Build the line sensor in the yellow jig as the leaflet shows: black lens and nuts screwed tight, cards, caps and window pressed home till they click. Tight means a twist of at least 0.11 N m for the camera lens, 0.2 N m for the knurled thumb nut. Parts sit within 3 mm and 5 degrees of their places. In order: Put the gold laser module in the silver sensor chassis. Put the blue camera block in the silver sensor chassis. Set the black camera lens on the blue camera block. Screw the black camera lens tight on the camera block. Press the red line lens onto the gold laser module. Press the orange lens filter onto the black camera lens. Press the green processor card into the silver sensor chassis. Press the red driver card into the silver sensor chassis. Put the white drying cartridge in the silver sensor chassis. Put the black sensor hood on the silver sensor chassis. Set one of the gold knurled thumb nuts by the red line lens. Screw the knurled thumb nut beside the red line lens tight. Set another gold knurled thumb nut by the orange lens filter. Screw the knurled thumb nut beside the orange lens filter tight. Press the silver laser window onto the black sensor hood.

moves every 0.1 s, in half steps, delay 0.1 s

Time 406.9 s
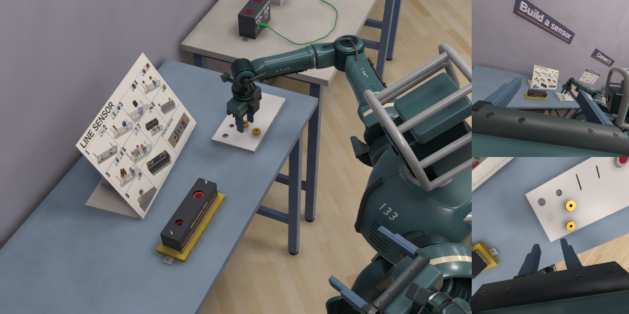C547 R490824590498600505559497581040e564767596 L536718396436507576574479564110e561786334

R536512564492468497500
R524520542496480497500
R513528520498490498500
R505520509
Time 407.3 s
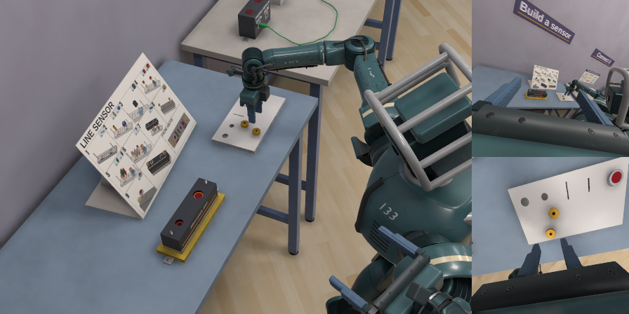C547 R497828602500600500542500591040e572768597 L536718396436507576574479564110e561786334

hold
hold
hold
R498514498
R499530496
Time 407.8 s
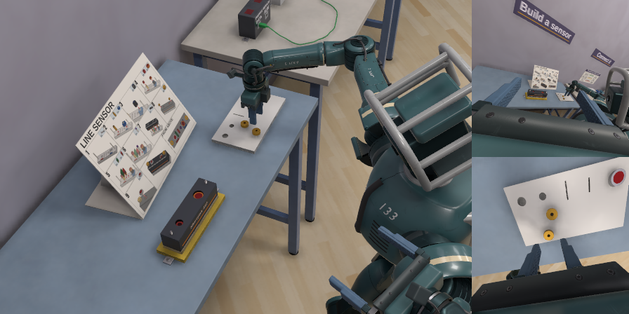C547 R497829602500600500541500591040e572768597 L535718396436507576574479564110e561786334

R501542496
R499548496498500502500
R499548496
R500540498
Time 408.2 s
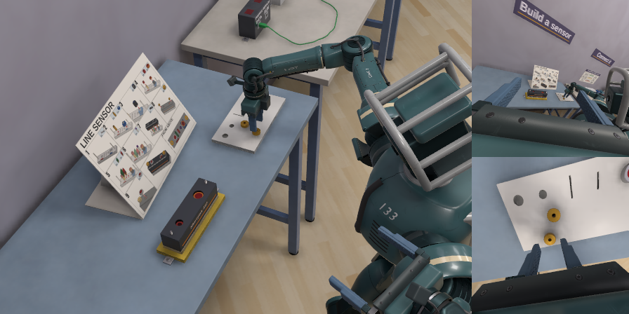C547 R497838601500600499541501591040e570768597 L535718396436507576574479564110e561786334

R500530500
R500520500
R500510500
hold
